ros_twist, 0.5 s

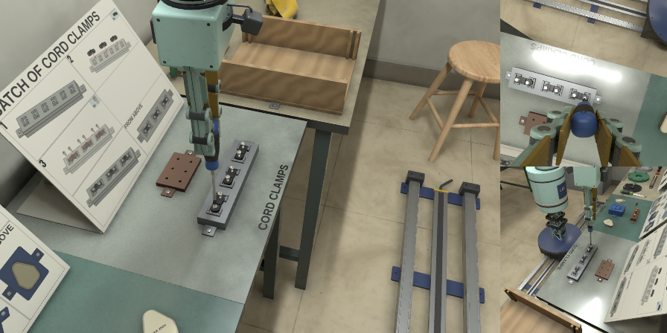R 630 -501 216, 0 0 -100, -13 99 0, 32. Camera 394 28 726, 21 -67 -71, -96 -29 0

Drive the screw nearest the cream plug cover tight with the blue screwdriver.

twist: {linear: {x: -0.001, y: 0.004, z: 0.000}, angular: {x: 0.00, y: 0.00, z: 1.53}}
gripper: {position: 0.000}
